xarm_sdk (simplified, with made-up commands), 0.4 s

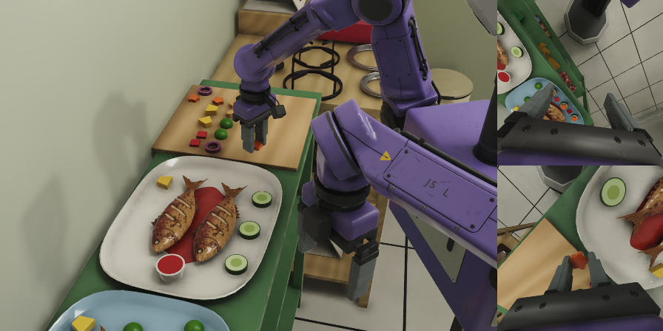R 353 -430 77, 0 -1 -100, 83 56 0, 31. L 370 139 266, 0 1 -100, -37 93 0, 94. Base. Camera 589 638 844, -16 -78 -61, -98 21 0
right.set_servo_cartesian([353.4, -429.7, 77.4, -179.8, 0.4, 123.8])
right.set_gripper_position(284)
left.set_servo_cartesian([369.8, 139.3, 265.5, 179.7, 0.2, -158.0])
left.set_gripper_position(850)
base.move(0.0, 0.0, 0.0)

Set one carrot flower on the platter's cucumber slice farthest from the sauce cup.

right.set_servo_cartesian([364.9, -317.9, 67.4, -180.1, 0.1, 117.3])
right.set_gripper_position(273)
left.set_servo_cartesian([369.8, 139.4, 265.7, 179.8, 0.2, -158.0])
